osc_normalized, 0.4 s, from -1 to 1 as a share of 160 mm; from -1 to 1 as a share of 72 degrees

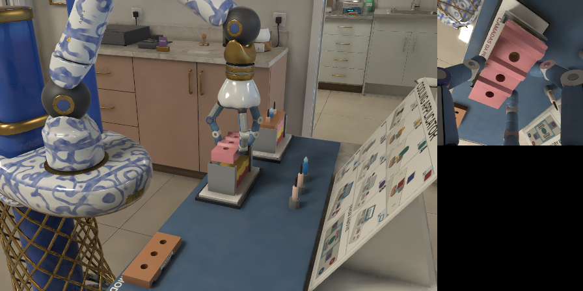R 459 144 119, -2 0 -100, 97 25 -2, 55, tips 0 -42 147, 26 19 145, -25 19 145. Base. Camera 895 -534 473, -53 74 -41, 81 58 0

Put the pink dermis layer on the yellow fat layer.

[0.004, -0.001, -0.154, -0.001, 0.002, -0.001, 0.45, 0.000, 0.000, 0.000, -0.004, -0.008, -0.001, 0.006, -0.006, 0.000, 0.000, 0.000, 0.000]
